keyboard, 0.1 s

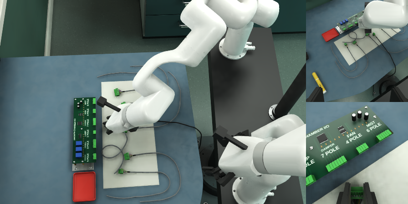R -94 1214 619, -51 82 27, 47 0 88, 18. L 214 932 378, -56 76 32, 50 2 86, 89. Camera 1249, 4 86 50, 100 -5 0

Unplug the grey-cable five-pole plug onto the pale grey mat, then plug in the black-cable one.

R> x18
